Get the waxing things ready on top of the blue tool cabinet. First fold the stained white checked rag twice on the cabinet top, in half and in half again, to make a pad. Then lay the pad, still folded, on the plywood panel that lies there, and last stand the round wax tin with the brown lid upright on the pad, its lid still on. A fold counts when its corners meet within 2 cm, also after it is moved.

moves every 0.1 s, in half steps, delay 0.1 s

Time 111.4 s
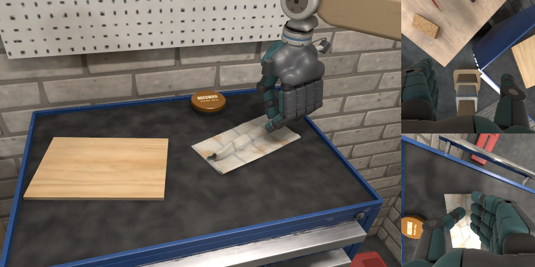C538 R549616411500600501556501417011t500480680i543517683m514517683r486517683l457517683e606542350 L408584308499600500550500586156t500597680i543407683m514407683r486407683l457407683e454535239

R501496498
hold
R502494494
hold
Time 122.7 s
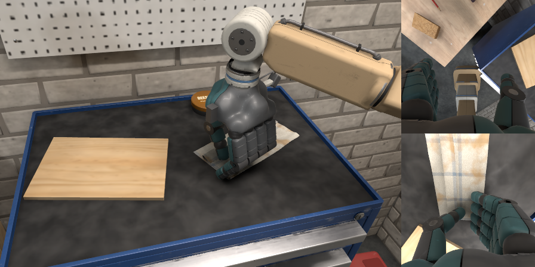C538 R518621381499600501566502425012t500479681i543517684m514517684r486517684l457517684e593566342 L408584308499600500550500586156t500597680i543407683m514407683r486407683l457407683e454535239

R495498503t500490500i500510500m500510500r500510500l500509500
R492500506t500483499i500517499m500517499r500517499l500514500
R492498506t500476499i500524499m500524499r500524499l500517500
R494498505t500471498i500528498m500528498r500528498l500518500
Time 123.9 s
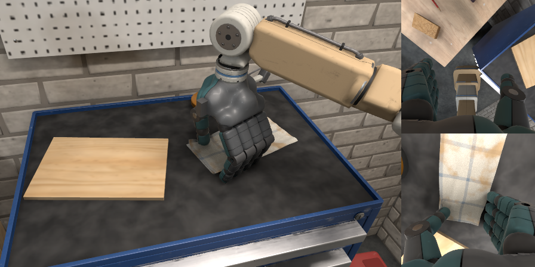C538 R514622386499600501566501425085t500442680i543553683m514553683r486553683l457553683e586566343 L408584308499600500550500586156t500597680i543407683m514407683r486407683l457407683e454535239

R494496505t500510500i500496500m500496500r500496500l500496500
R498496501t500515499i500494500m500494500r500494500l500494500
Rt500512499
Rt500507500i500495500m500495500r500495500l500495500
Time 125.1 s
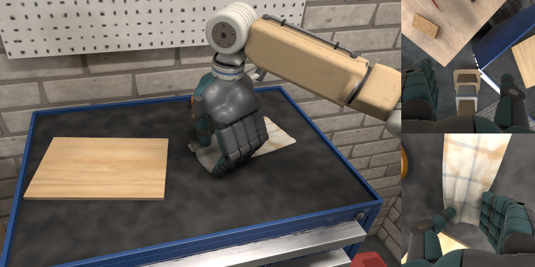C538 R513622387499600501566502425060t500456680i543542684m514542684r486542684l457542684e584567344 L408584308499600500550500586156t500597680i543407683m514407683r486407683l457407683e454535239

R498484501i500499500m500499500r500499500l500499500
R498470508
R513448514
R530438519t500494500i500505500m500505500r500505500l500505500
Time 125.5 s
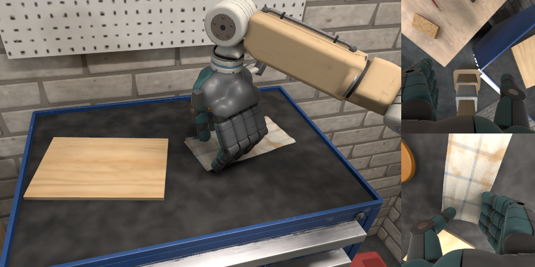C538 R512618389499600501566502425059t500456680i543542684m514542684r486542684l457542684e583565345 L408584308499600500550500586156t500597680i543407683m514407683r486407683l457407683e454535239

R525454514t500489500i500510500m500510500r500510500l500510500
R510482501
hold
hold
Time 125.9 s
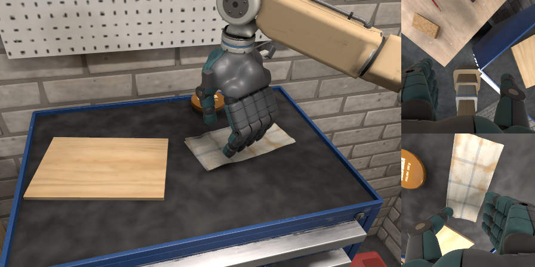C538 R516611392499600501566502425076t500448680i543550684m514550684r486550684l457550684e588558349 L409584308499600500550500586156t500597680i543407683m514407683r486407683l457407683e454535239

hold
hold
R505496497
hold
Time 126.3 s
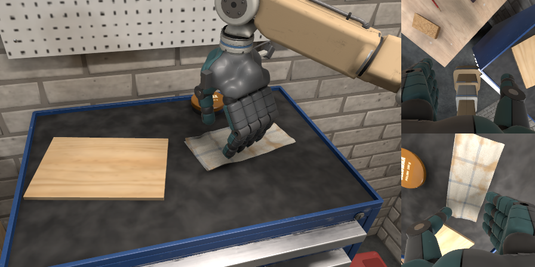C538 R516611392499600501566502425079t500446680i543551684m514551684r486551684l457551684e587558349 L408584308499600500550500586156t500597680i543407683m514407683r486407683l457407683e454535239

hold
hold
R506492502500546500500t500503500i500497500m500497500r500497500l500497500
R510490503500592500500t500509500i500492500m500492500r500492500l500492500
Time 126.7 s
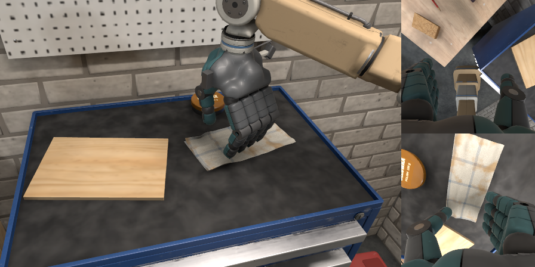C538 R516611392499600501563502422079t500446680i543551684m514551684r486551684l457551684e588558349 L408584308499600500550500586156t500597680i543407683m514407683r486407683l457407683e454535239

R510490503500606500500t500512500i500488500m500488500r500488500l500488500
R510490503500606500500t500512500i500488500m500488500r500488500l500488500
R511490505502606501500t500501500i500499500m500499500r500499500l500499500
R511490505502606501500t500509499i500497499m500497499r500497499l500497499
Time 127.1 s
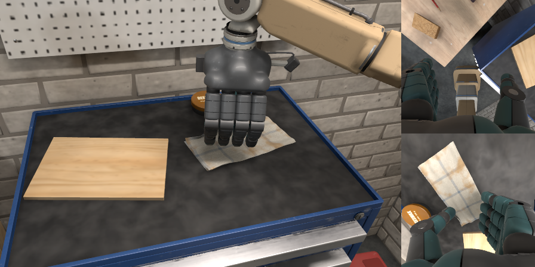C538 R518609394500600501487501401058t500456680i543539684m514539684r486539684l457539684e588557350 L408584308499600500550500586156t500597680i543407683m514407683r486407683l457407683e454535239

R510492503500608500500t500502500i500497500m500497500r500497500l500497500
R510492503499606502500t500504500i500495500m500495500r500495500l500495500
R511492505501608502500t500503500i500499500m500499500r500499500l500499500
R511492505500606500500t500516497i500495499m500495499r500495499l500495499
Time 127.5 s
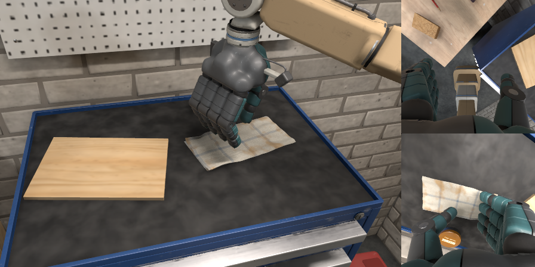C538 R520608395501600501418501443052t500459680i543537683m514537683r486537683l457537683e589555350 L408584308499600500550500586156t500597680i543407683m514407683r486407683l457407683e454535239

R510494503500606500500t500501500i500498500m500498500r500498500l500498500
R510494503502606501500t500505500i500497500m500497500r500497500l500497500
R512494503501606502500t500496502i500500501m500500501r500500501l500500501
R512494503499606502500t500497501
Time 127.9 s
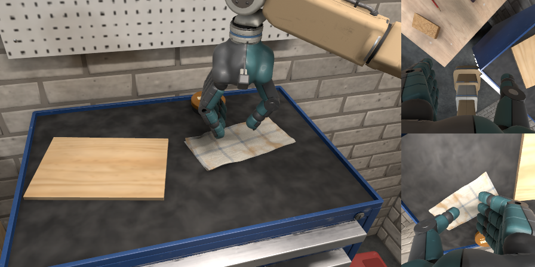C538 R522608397502600500402501522043t500465679i543534683m514534683r486534683l457534683e590554351 L408584308499600500550500586156t500597680i543407683m514407683r486407683l457407683e454535239

R512494503499606502500i500501500m500501500r500501500l500501500
R509496505500606500500
R509498505500608500500
R508496502501606502500
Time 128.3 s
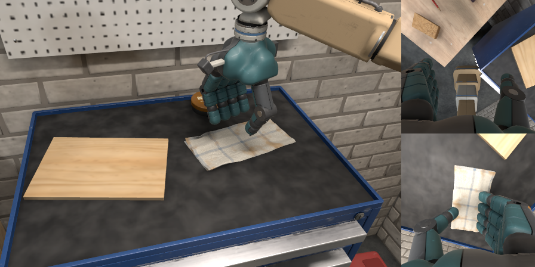C538 R524608399501600499450502586046t500463680i543535683m514535683r486535683l457535683e591552351 L408584308499600500550500586156t500597680i543407683m514407683r486407683l457407683e454535239

R512496503501608502500
R512498503502608501500
R512498503500608500500
R510498503499606502500
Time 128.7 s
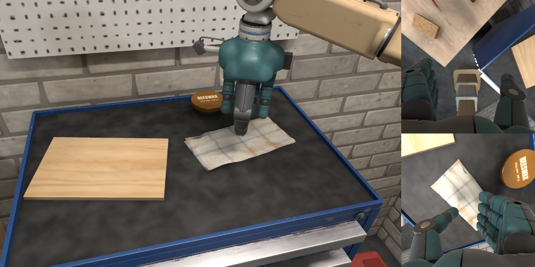C538 R526609400500600499530501595046t500463680i543535683m514535683r486535683l457535683e593551351 L408584308499600500550500586156t500597680i543407683m514407683r486407683l457407683e454535239

R509498505501606502500
R510500503502600501500
R506498500500560500500
R503496497500520500500
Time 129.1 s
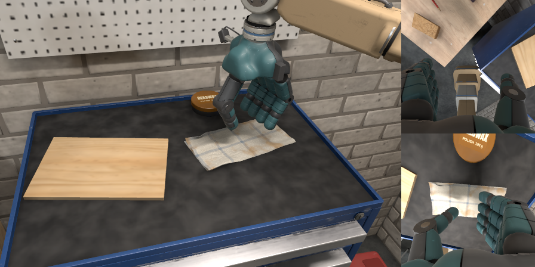C538 R527609402499600500587501549046t500463680i543535683m514535683r486535683l457535683e594550351 L408584308499600500550500586156t500597680i543407683m514407683r486407683l457407683e454535239

R501494496
hold
hold
hold
R501506496
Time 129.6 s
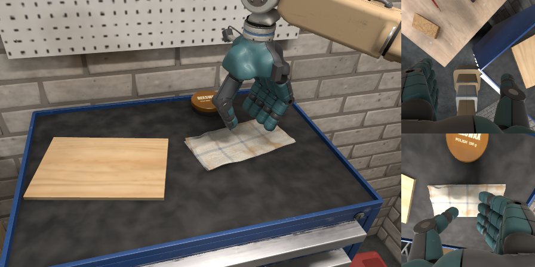C538 R527609402499600499589501546046t500463680i543535683m514535683r486535683l457535683e594550351 L408584308499600500550500586156t500597680i543407683m514407683r486407683l457407683e454535239

R499524496
R495536494
R495538494502498501500
R497530495
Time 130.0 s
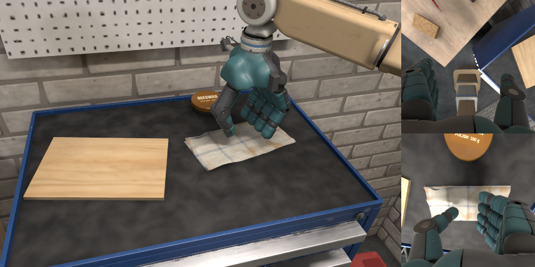C538 R526616401499600499589501546046t500463680i543535683m514535683r486535683l457535683e593554350 L408584308499600500550500586156t500597680i543407683m514407683r486407683l457407683e454535239

R502514494
R501504496
R501500496
R501500496
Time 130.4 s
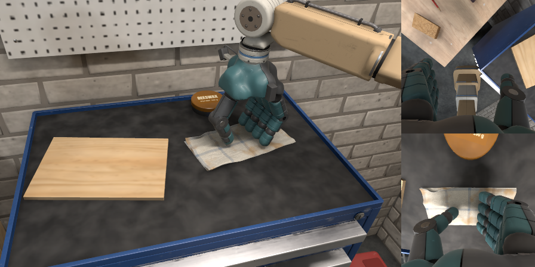C538 R526620401499600500588501547046t500463680i543535683m514535683r486535683l457535683e592557349 L408584308499600500550500586156t500597680i543407683m514407683r486407683l457407683e454535239

hold
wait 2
R503496497
R503498497
R501500496
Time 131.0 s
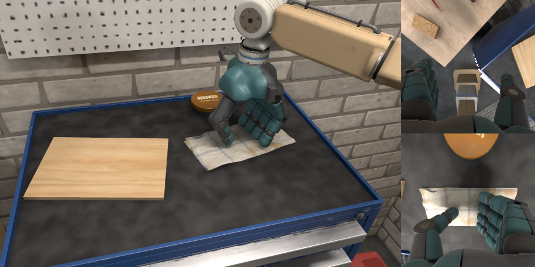C538 R526621401499600500588501547046t500463680i543535683m514535683r486535683l457535683e592557348 L408584308499600500550500586156t500597680i543407683m514407683r486407683l457407683e454535239

R501502496
R501502498
hold
R501498496
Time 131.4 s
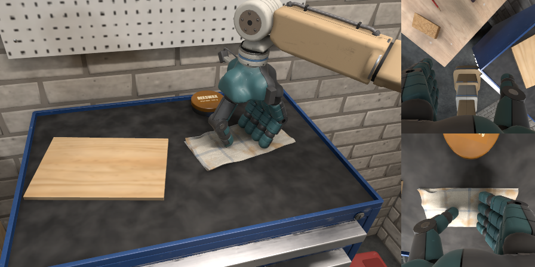C538 R526621401499600500588501547046t500462680i543535683m514535683r486535683l457535683e592558348 L408584308499600500550500586156t500597680i543407683m514407683r486407683l457407683e454535239

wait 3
R501500496
hold
hold
Rt500499500
hold
hold
R501502496499500502500t500504500i500495500m500495500r500495500l500495500
hold
Rt500504500
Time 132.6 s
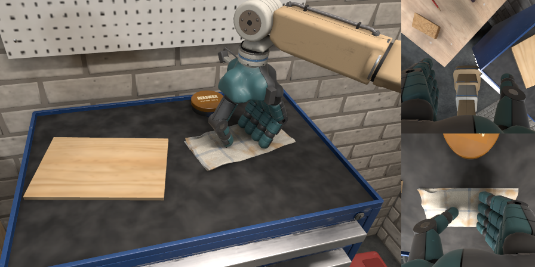C538 R526621401499600500588501547045t500463680i543534683m514534683r486534683l457534683e591558348 L408584308499600500550500586156t500597680i543407683m514407683r486407683l457407683e454535239

R501500496t500504500i500496500m500496500r500496500l500496500
Rt500504500i500496500m500496500r500496500l500496500
R501502496499500502500t500504500i500496500m500496500r500496500l500496500
Rt500504500i500496500m500496500r500496500l500496500
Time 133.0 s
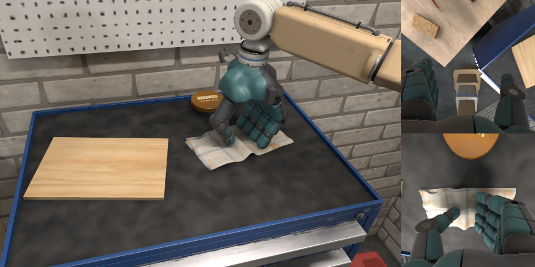C538 R526621401499600500588501547036t500467680i543528683m514528683r486528683l457528683e591558348 L408584308499600500551500586156t500597680i543407683m514407683r486407683l457407683e454535239

Rt500504500i500496500m500496500r500496500l500496500
R502500494t500504500i500496500m500496500r500496500l500496500
Rt500504501i500496501m500496501r500496501l500496501
R502502494t500504501i500496501m500496501r500496501l500496501
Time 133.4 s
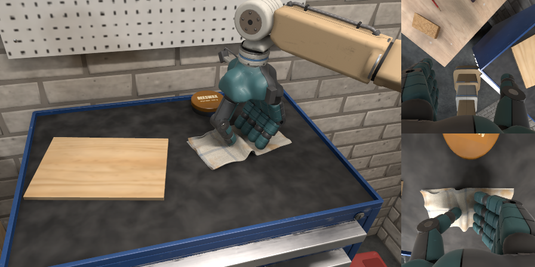C538 R526621401499600499588502547027t500471680i543524683m514524683r486524683l457524683e591558348 L408584308499600500550500586156t500597680i543407683m514407683r486407683l457407683e454535239

Rt500504500i500496500m500496500r500496500l500496500
Rt500505500i500495500m500495500r500495500l500495500
R501502496t500505500i500495500m500495500r500495500l500495500
Rt500505500i500495500m500495500r500495500l500495500
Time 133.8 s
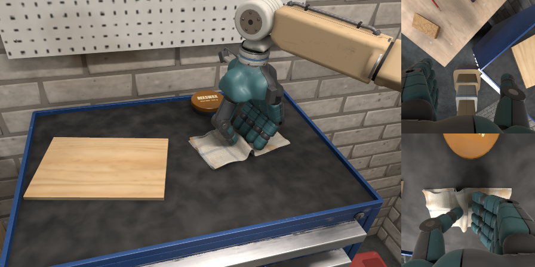C538 R526621401498600499588502547018t500474680i543519683m514519683r486519683l457519683e591558348 L408584308499600500550500586156t500597680i543407683m514407683r486407683l457407683e454535239

Rt500505500i500495500m500495500r500495500l500495500
Rt500505500i500495500m500495500r500495500l500495500
Rt500505500i500495500m500495500r500495500l500495500
Rt500505500i500496500m500496500r500496500l500496500
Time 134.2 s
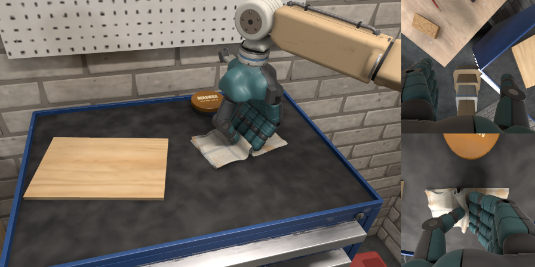C538 R526621401498600499588502547007t500480680i543513683m514513683r486513683l457513683e591558348 L408584308499600500550500586156t500597680i543407683m514407683r486407683l457407683e454535239

Rt500505500i500496500m500496500r500496500l500496500
Rt500505500i500496500m500496500r500496500l500496500
Rt500505500i500496500m500496500r500496500l500496500
Rt500501500i500498500m500498500r500498500l500498500
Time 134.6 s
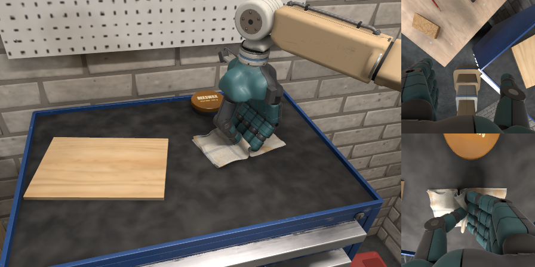C538 R526621401498600499588502547000t500484680i543508683m514508683r486508683l457508683e591558348 L408584308499600500550500586156t500597680i543407683m514407683r486407683l457407683e454535239

Rt500505498i500498499m500498499r500498499l500498499
Rt500510496i500496498m500496498r500496498l500496498
R504500495496500507500t500513495i500495498m500495498r500495498l500495498
R506492495488500519500t500513495
R509486498485500529500r500495498
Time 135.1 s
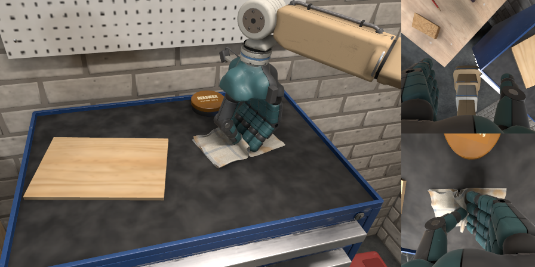C538 R526621401494600497588507547000t500484680i543507683m514507683r486507683l457507683e592557348 L408584308499600500551500586156t500597680i543407683m514407683r486407683l457407683e454535239

R509480498484500533500
R507478498482500534500
R505476497482500534500
R506476500484500533500
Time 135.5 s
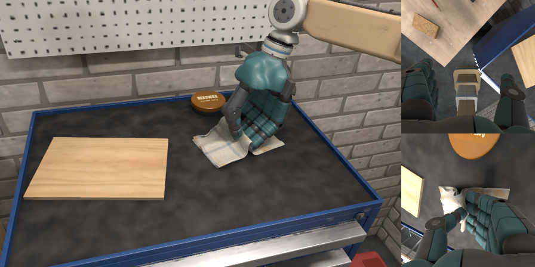C538 R527618401470594483583534544000t500485680i543507683m514507683r486507683l457507683e601549350 L409584308499600500550500586156t500597680i543407683m514407683r486407683l457407683e454535239

R510478501485500531500
R510476501482500532500
R512476501484502533500
R514472502484502533500
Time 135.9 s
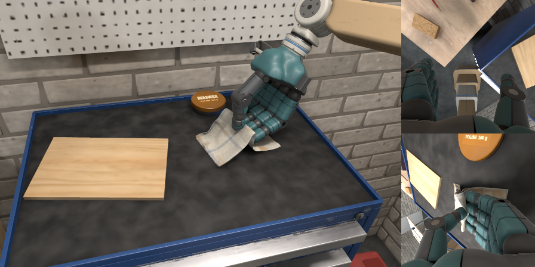C538 R528613402448581472572559538000t500485680i543507683m514507683r486507683l457507683e605546350 L408584308499600500550500586156t500597680i543407683m514407683r486407683l457407683e454535239

R516468501484500533500
R516460501485500531500
R518454501486500527500
R524442505490500520500
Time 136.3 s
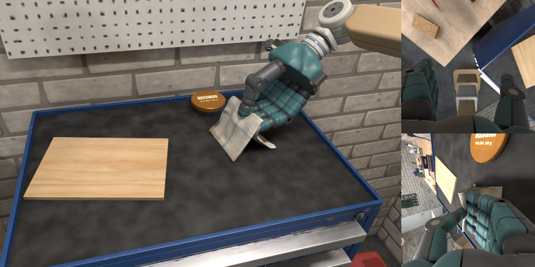C538 R531606404431562464555578529000t500485680i543507683m514507683r486507683l457507683e604546350 L408584308499600500550500586156t500597680i543407683m514407683r486407683l457407683e454535239

R529428508495500509500
R524430505500500500500
R509448496504500495500
R488486484504500493500
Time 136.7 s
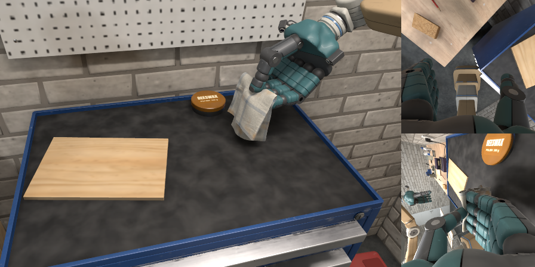C538 R536593406427557462551582527000t500485680i543507683m514507683r486507683l457507683e606540352 L408584308499600500550500586156t500597680i543407683m514407683r486407683l457407683e454535239

R466528475505500491500
R451550469508500486500
R445552467512500479500
R449544466514500473500
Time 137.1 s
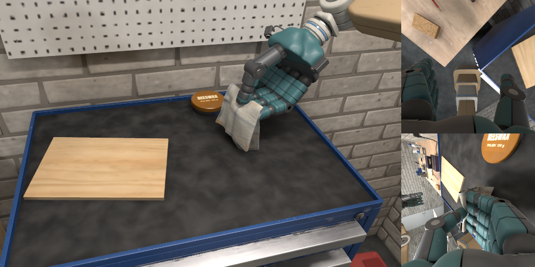C538 R527600402434566465558575531000t500485680i543507683m514507683r486507683l457507683e607541351 L408584308499600500550500586156t500597680i543407683m514407683r486407683l457407683e454535239

R449536466517502470500
R455530470518502468500
R462524474518500468500
R465520477518500468500
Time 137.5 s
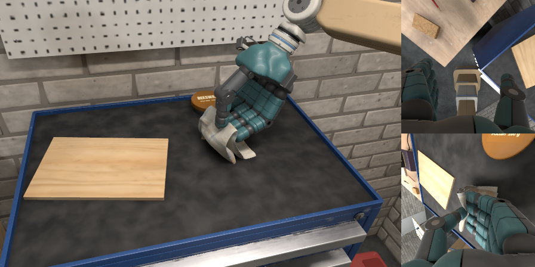C538 R517610396451583474574555538000t500485680i543507683m514507683r486507683l457507683e605546350 L408584308499600500550500586156t500597680i543407683m514407683r486407683l457407683e454535239

R470518481517500470500
R472516481517500470500
R474516482518500468500
R474516482518500468500
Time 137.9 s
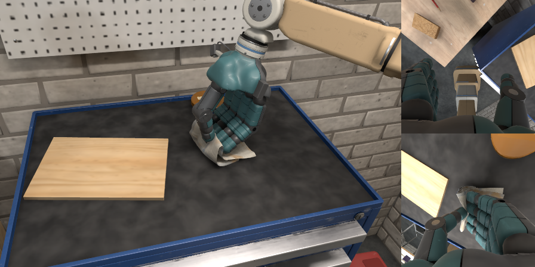C538 R510615392473595486584531544000t500485680i543507684m514507684r486507684l457507683e595554349 L408584308499600500550500586156t500597680i543407683m514407683r486407683l457407683e454535239

R476514483515500471500
R483508487511500478500
R494502492
hold
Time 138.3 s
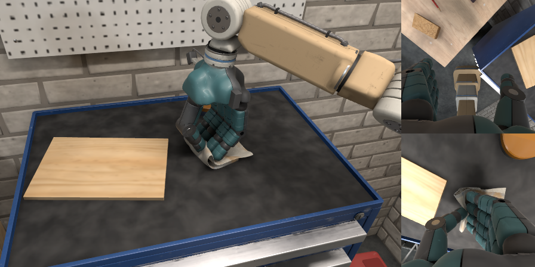C538 R505618390491599495588510546000t500485680i543507684m514507684r486507684l457507684e580564347 L408584308499600500550500586156t500597680i543407683m514407683r486407683l457407683e454535239

R505498497500500500500
hold
hold
hold
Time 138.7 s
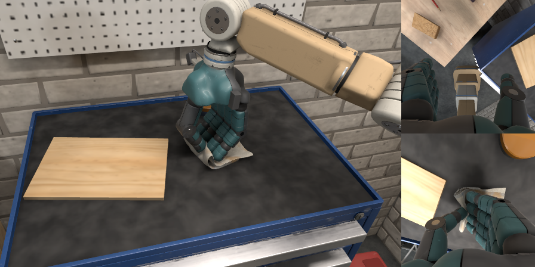C538 R505619390491600495588510546000t500485680i543507684m514507684r486507684l457507684e579564346 L409584308499600500550500586156t500597680i543407683m514407683r486407683l457407683e455536239

hold
R501494496
hold
hold
R501496496
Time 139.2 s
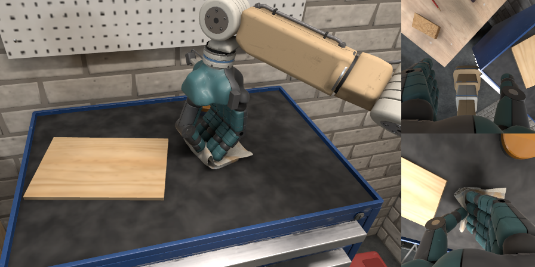C538 R505618390491600495588510546000t500485680i543507684m514507684r486507684l457507684e579564346 L408584308499600500550500586156t500597680i543407683m514407683r486407683l457407683e455535239

hold
R501496496499500502500
R505490497494500513500
R509486498488500526500
R510482501484500533500
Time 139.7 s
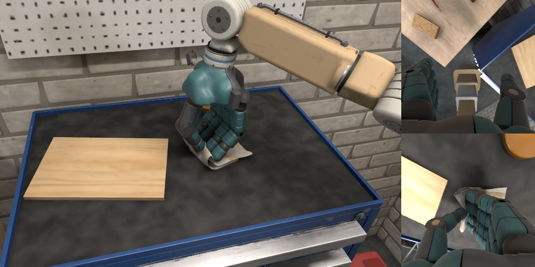C538 R505618390488599493588514546000t500485680i543507684m514507684r486507684l457507684e581563347 L408584308499600500551500586156t500597680i543407683m514407683r486407683l457407683e455535239

R510482501484500535500
R506480500484500533500
R506480500484500533500
R506480500484500533500
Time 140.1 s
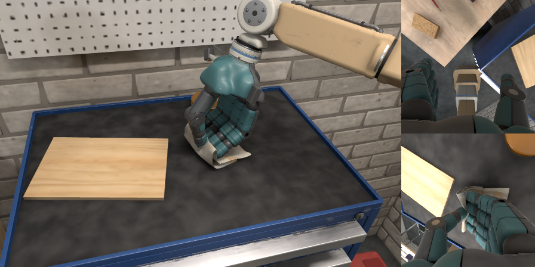C538 R506615390465592481581540543000t500485680i543507684m514507684r486507684l457507684e594556349 L409584308499600500550500586156t500597680i543407683m514407683r486407683l457407683e454535239

R509478498484500533500
R511476499484500533500
R511474497484500533500
R512470495484500533500
